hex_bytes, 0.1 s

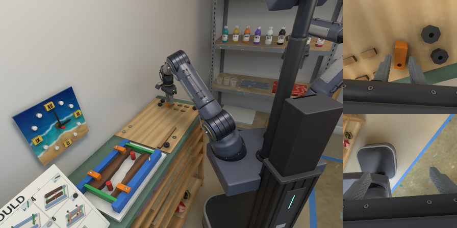R 629 456 1049, 0 100 0, 98 0 20, 110. L -60 686 1167, 0 100 0, -60 0 80, 32. Base. Camera 1591, -4 56 83, 100 7 0

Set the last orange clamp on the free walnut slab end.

8008008008008008000007FD7FE830800800800B63800800800
